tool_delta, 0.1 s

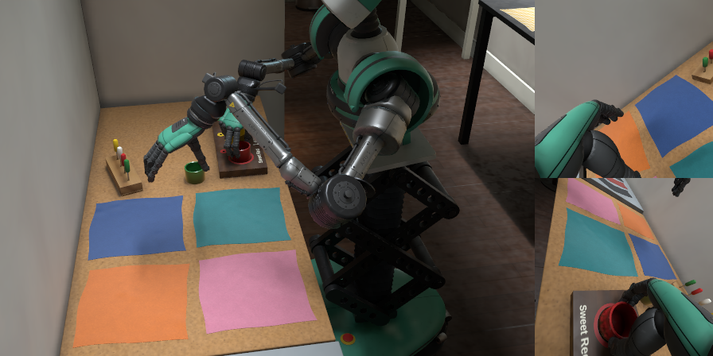R -89 905 1496, 1 100 0, -49 0 -87, 49, tips 15 14 124, 24 78 125, 6 79 125, -10 43 56, -22 42 51. L -207 736 1131, 0 100 0, 99 0 14, 96, tips 15 12 123, 21 -106 124, 4 -106 125, -12 -107 122, -28 -104 102. Base. Camera 1763, -1 56 83, 100 1 0

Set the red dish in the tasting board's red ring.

R500500505500500500485t501515498i499492499m500492498r500500500l500500500 L500500500 B500500500
